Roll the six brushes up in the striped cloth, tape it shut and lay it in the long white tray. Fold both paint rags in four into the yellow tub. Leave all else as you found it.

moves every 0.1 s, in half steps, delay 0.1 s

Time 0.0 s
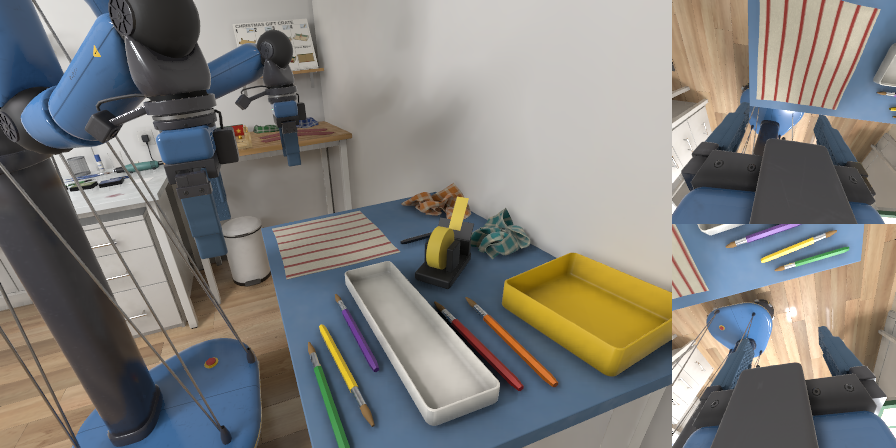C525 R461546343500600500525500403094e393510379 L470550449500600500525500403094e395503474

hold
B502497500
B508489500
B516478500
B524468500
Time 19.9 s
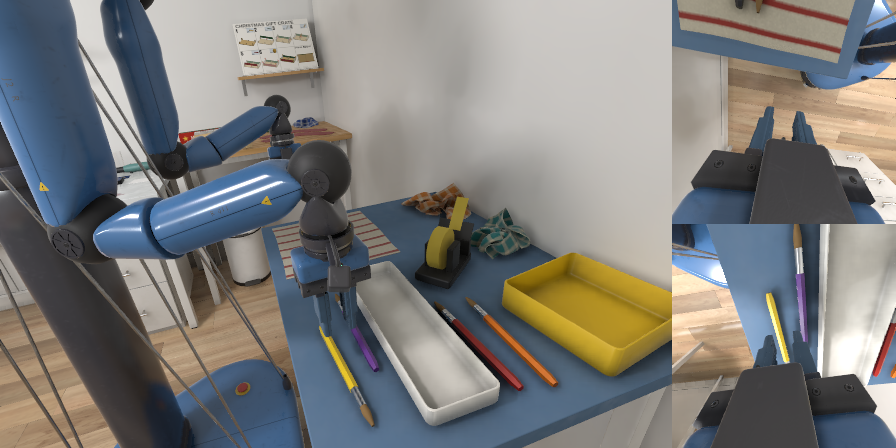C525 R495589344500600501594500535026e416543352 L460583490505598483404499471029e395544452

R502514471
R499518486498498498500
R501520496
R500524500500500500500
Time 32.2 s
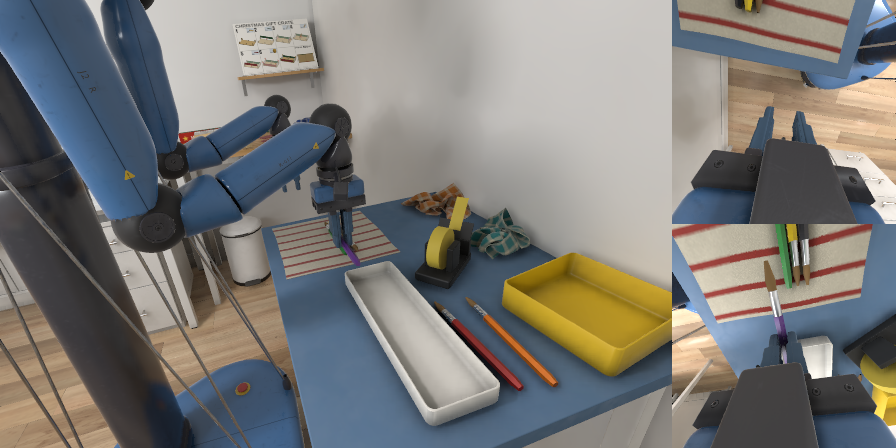C525 R497585404501600499596500529012e435543357 L460583490504599483404499471029e395544452

R497514607
R497516605
R499518594
R498520580
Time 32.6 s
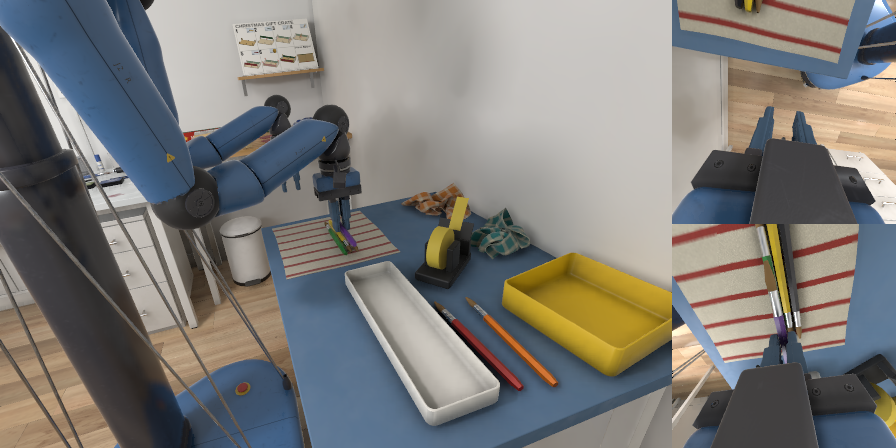C525 R496588428500600499596500529012e443540369 L460583490504599483404499471029e395544452

R499520555
R500518533
R501518514
R499520504
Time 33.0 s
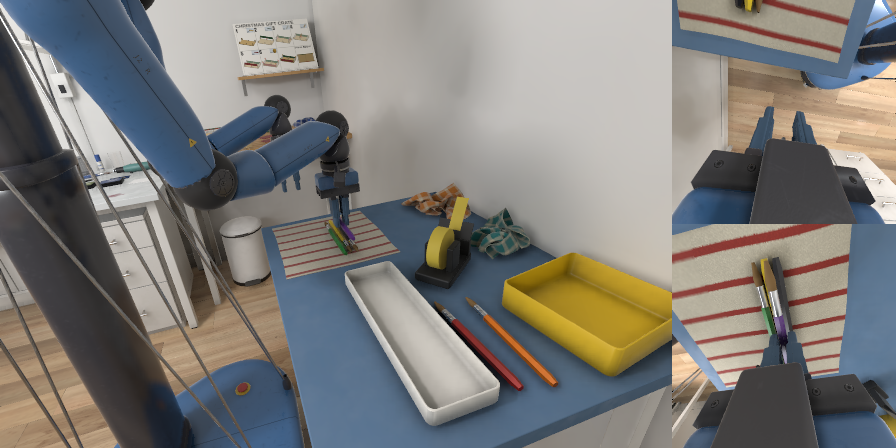C525 R496592441500600500596500529012e447537378 L460584490504599483404499471029e395544452

R500522500
R500520498
R500512498
hold
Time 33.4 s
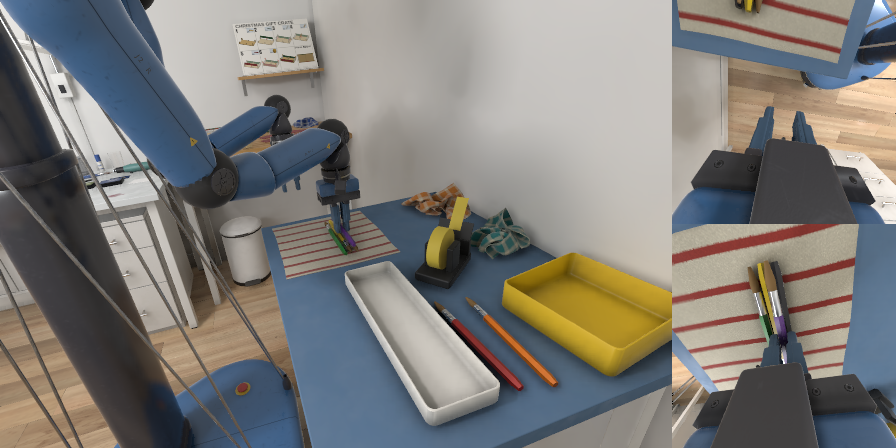C525 R496597441500600500596500529012e447537378 L460583490504599483404499471029e395544452

hold
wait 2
R500498500500500502510
R500498500500500502508
R500500500500500500500
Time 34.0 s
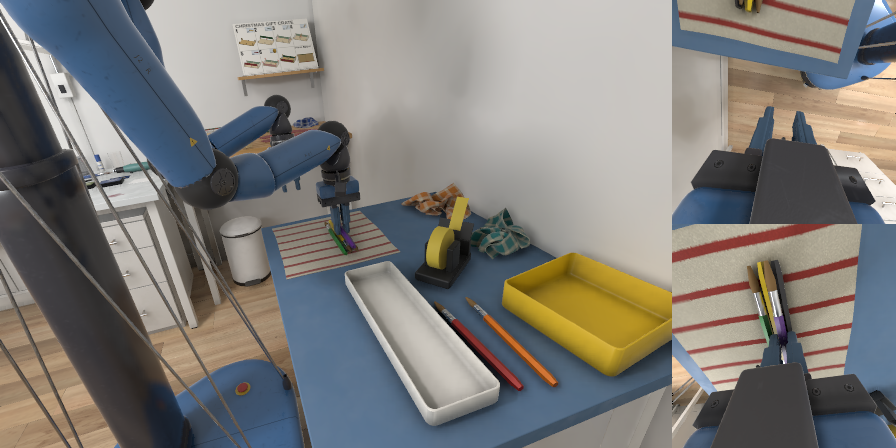C525 R496597441500600500596500529012e447537378 L460583490504599483404499471029e395544452

hold
hold
hold
hold
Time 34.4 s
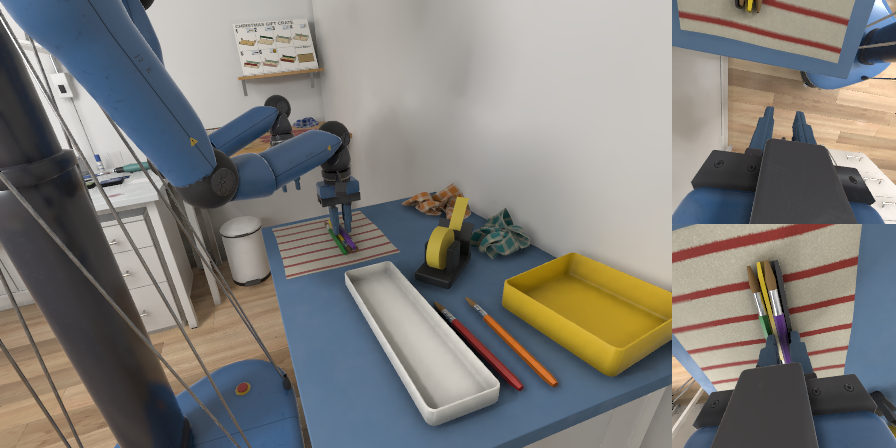C525 R496597441500600500596500529020e447537378 L460583490504599483404499471029e395544452

hold
R500480500
R500462500
R502464491
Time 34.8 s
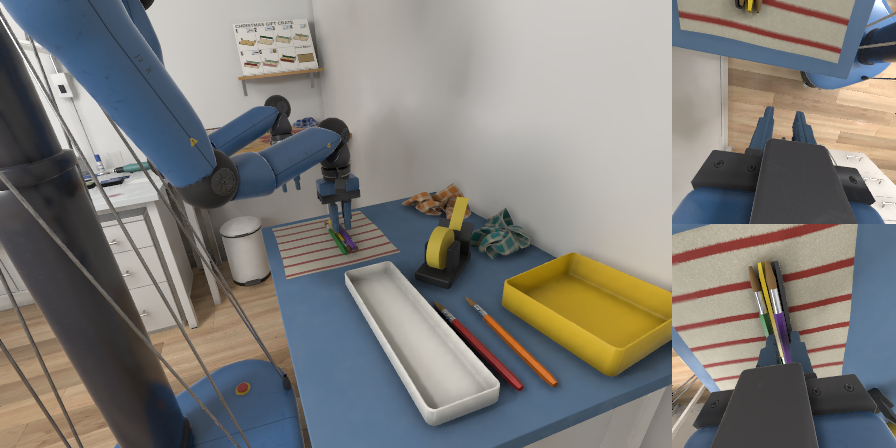C525 R496594441500600500596500529020e447537378 L460583490504599483404499471029e395544452

R506474480
R514478458
R520478437500500500503
R524482420
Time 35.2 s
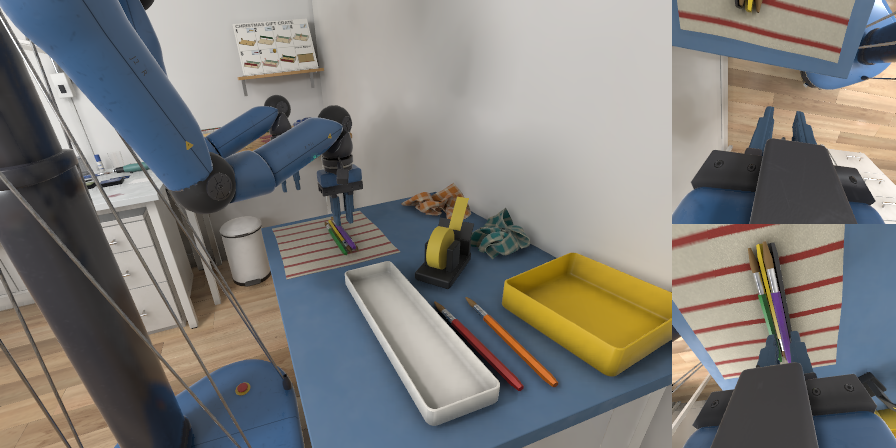C525 R498588435500600500596500529020e447538375 L460584490504598483404499471029e395544452

R530484408
R533486403
R533490401
R532492408
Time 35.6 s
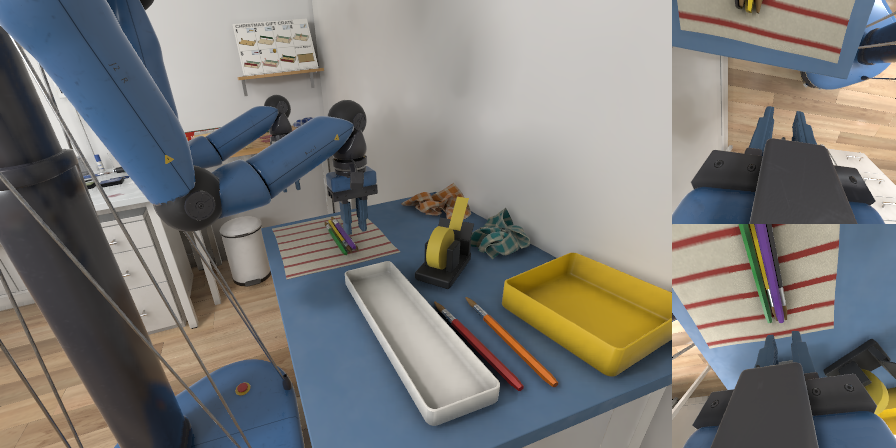C525 R505585414500600501596500529023e444541366 L460583490504598483404499471029e395544452

R531494414
R532496418
R533496422
R536496425
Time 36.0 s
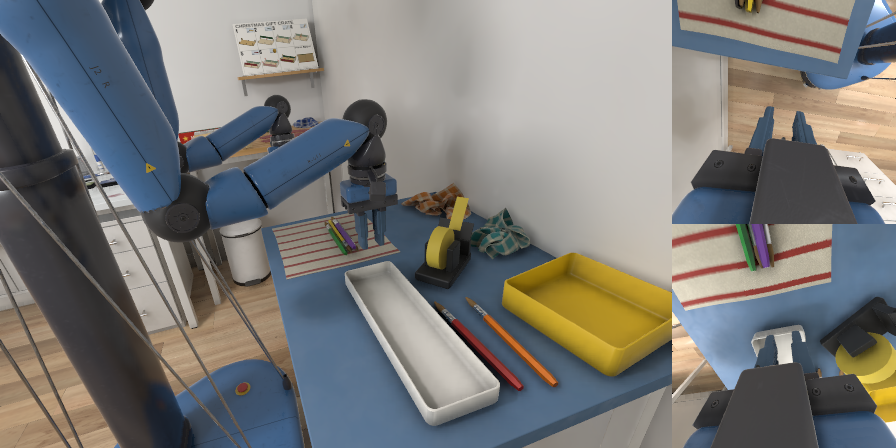C525 R512583395500600501596500529023e443542360 L460583490505598483404499471029e395544452

R538496425
R538496427
R540498427
R541498428
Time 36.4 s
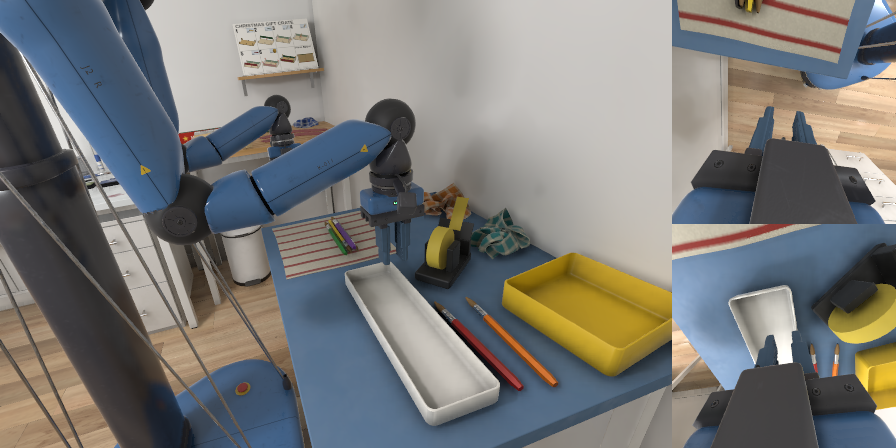C525 R521583378500600501596500529023e446541357 L460583490504598483404499471029e395544452

R541498430
R543500432
R547506429498498498500
R555516428498496498500
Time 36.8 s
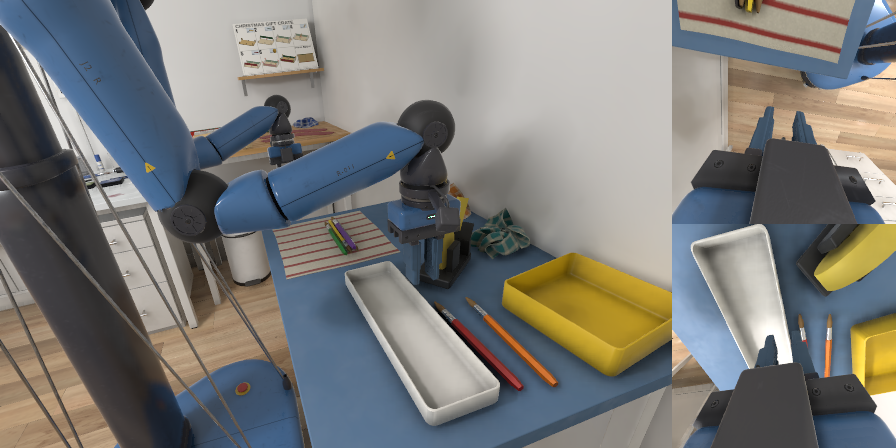C525 R531583363500600501596500529023e452540354 L460583490505598483404499471029e395544452

R557526429500496500500
R551534441500496500500
R538536458
R520532478500498498500
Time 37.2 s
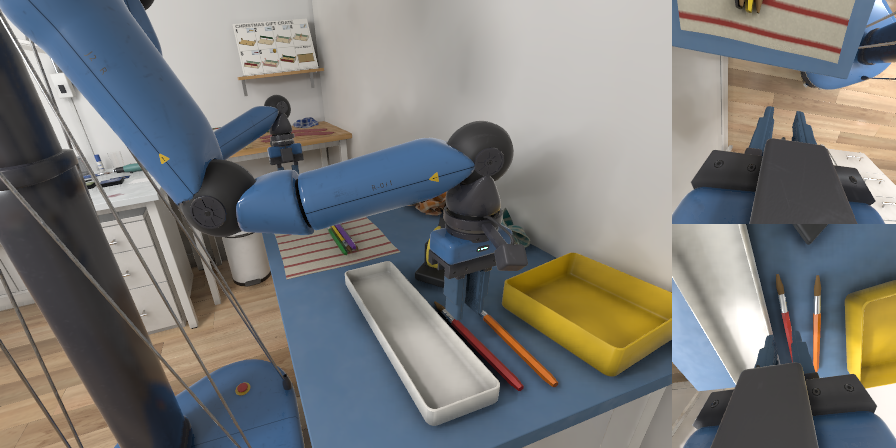C525 R542589348499600500595501532023e462536350 L460583490504599483404499471029e395544452

R505530495
R500528502
R498528502
R500528500
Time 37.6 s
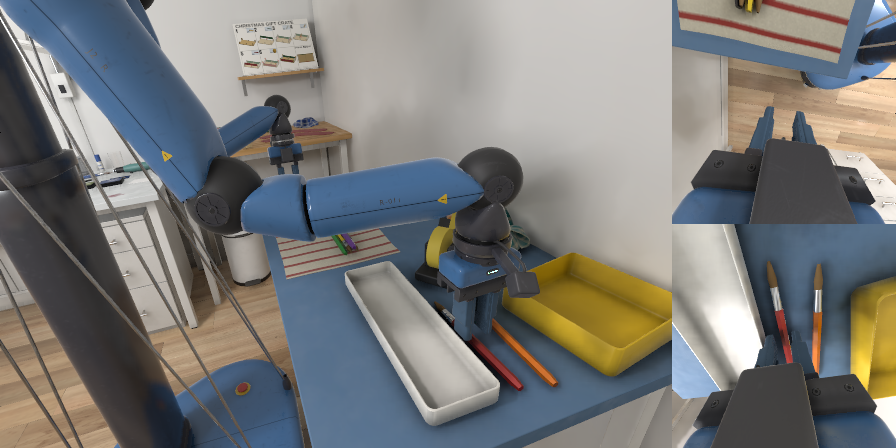C525 R544596347500600500595500533023e464535349 L460583490504599483404499471029e395544452

R500526500
R500514500
hold
hold
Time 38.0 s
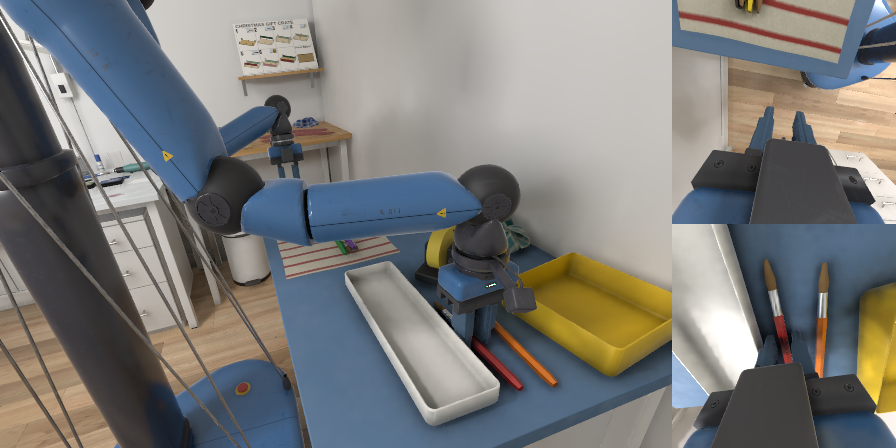C525 R544601347500600500595500533023e464535349 L460583490504599483404499471029e395544452

hold
hold
R500500500500500500484
hold
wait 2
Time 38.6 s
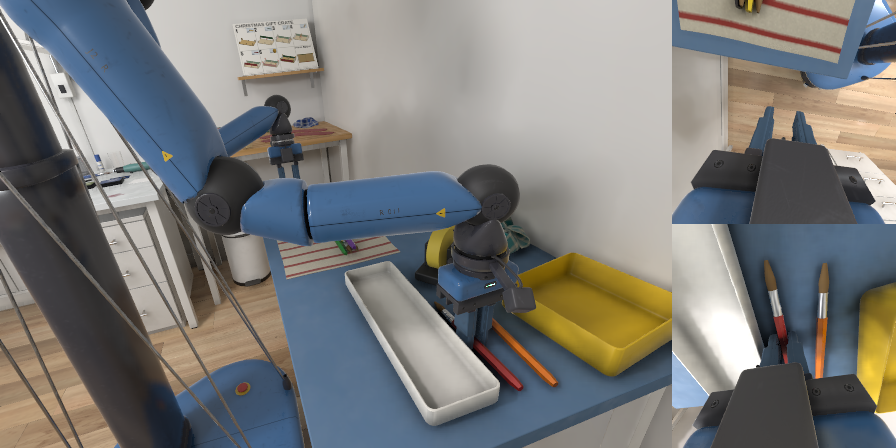C525 R544601347500600500595500533013e464535350 L460583490504599483404499471029e395544452

hold
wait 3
R500474500
R500450500
R498446500
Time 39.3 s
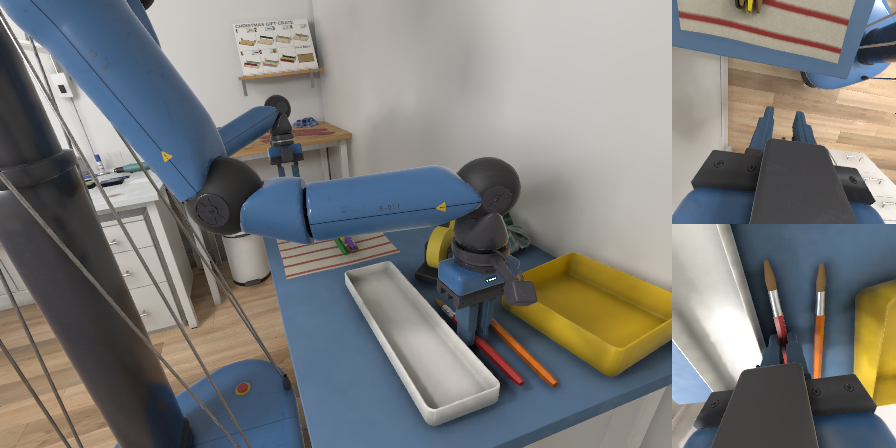C525 R544597347500600500595500533012e464536350 L460583490504599483404499471029e395544452

R496454503
R485462515
R470468533500502500500
R454474554500504500500
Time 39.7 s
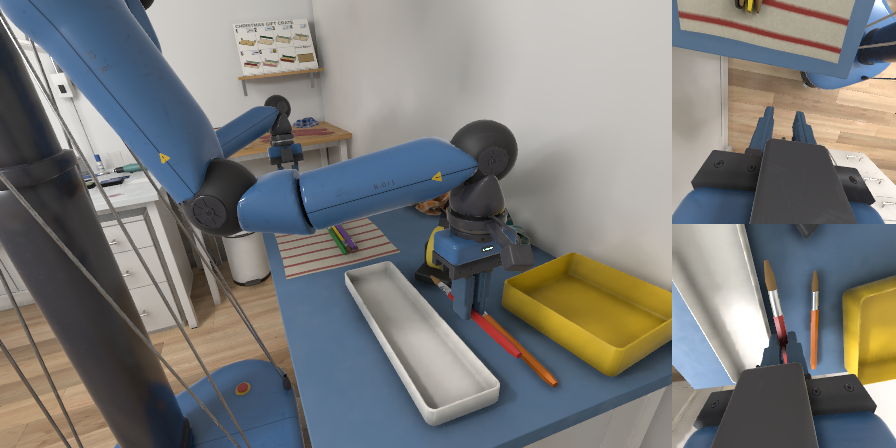C525 R542587349500600500595500532012e463536350 L460583490504599483404499471029e395544452

R443476569500504502500
R440484576500504502500
R444492575
R451496571500502500500
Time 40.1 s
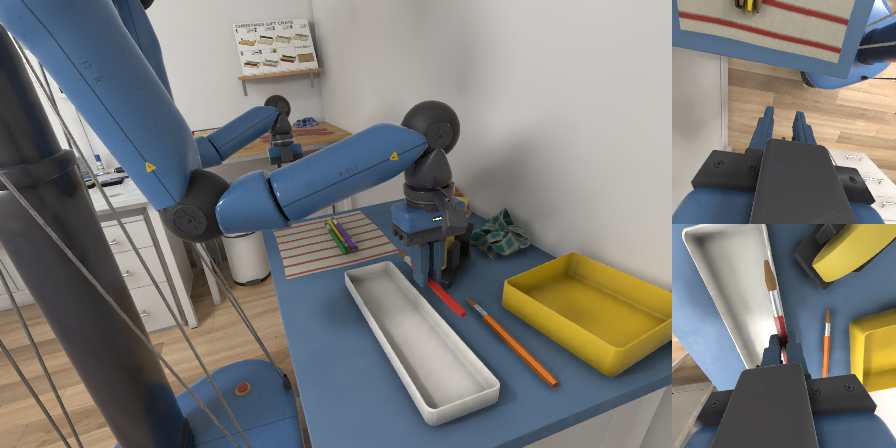C525 R529583364500600500596500530012e453540354 L460583490504599483404499471029e395544452

R457500570
R459502570
R461500571
R460500573
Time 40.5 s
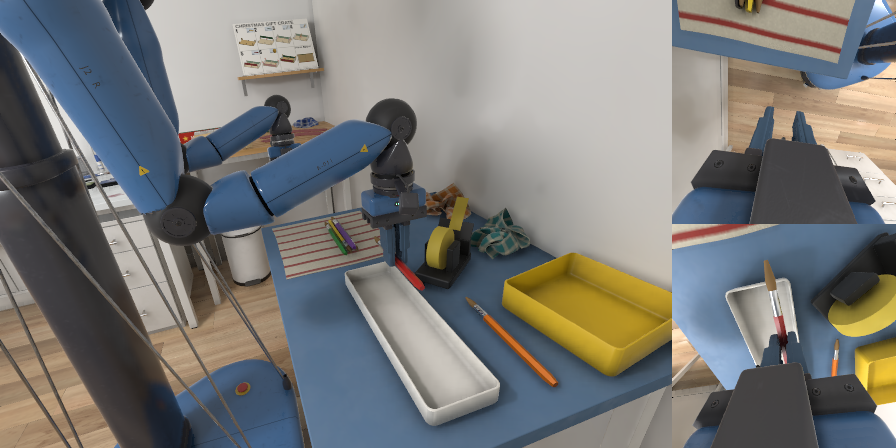C525 R519583380500600499596500529012e445541357 L460583490504599483404499471029e395544452

R462498573
R464498573
R464500575
R464500575
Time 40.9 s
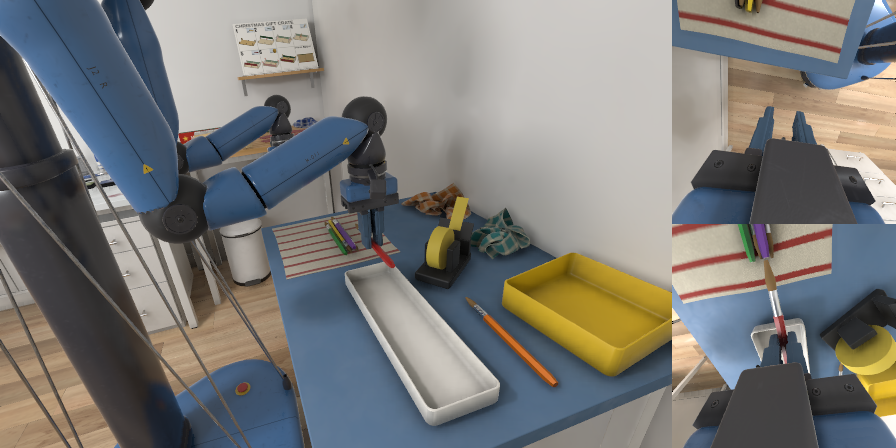C525 R511582396500600499596500529012e442542359 L460583490504599483404499471029e395544452

R467500576
R467502580
R467506586
R463510591
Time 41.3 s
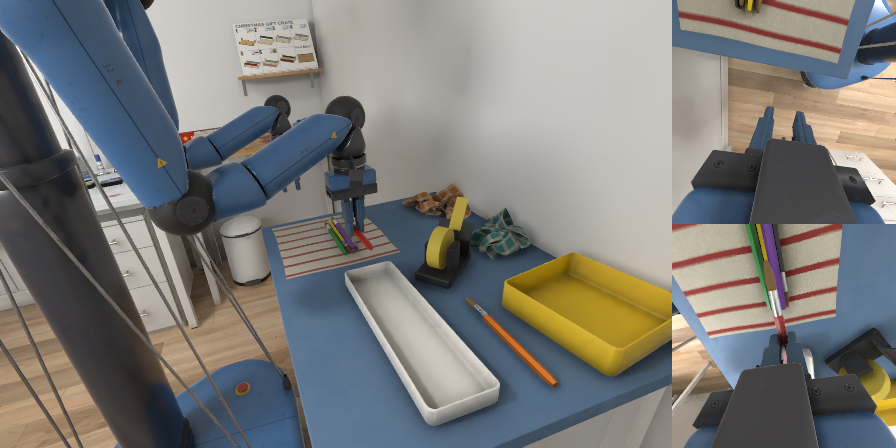C525 R503583414500600499596500529012e443541364 L460583490504599483404499471029e395544452

R462514595
R465518589
R472520575
R480520553
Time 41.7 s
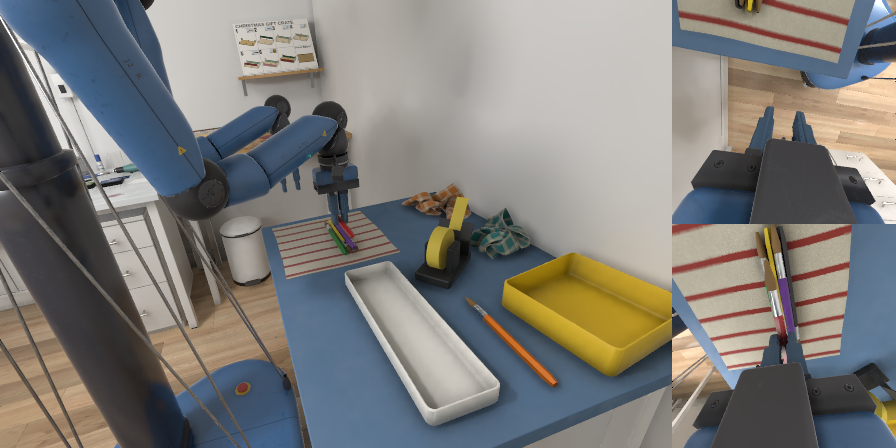C525 R495587434500600499596500529012e444539372 L460583490504599483404499471029e395544452

R488518531
R495518513
R500520502
R502520500
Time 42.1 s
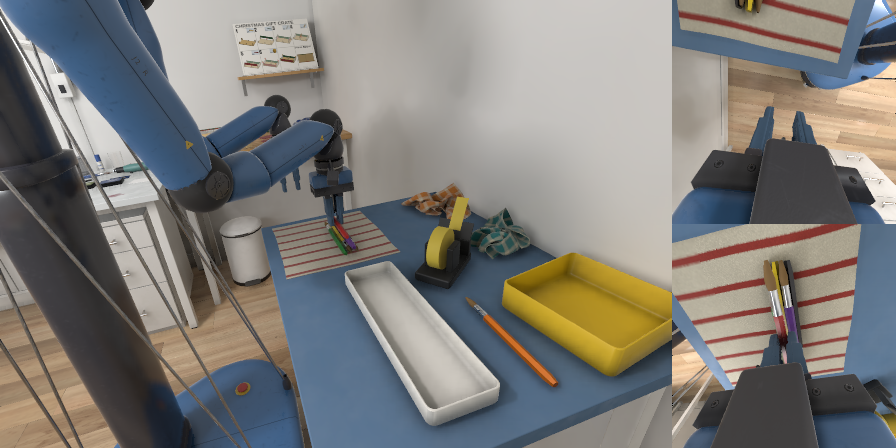C525 R493591440500600500596500529012e445538377 L460583490504599483404499471029e395544452

R500518498
R500510498
R500504500
hold
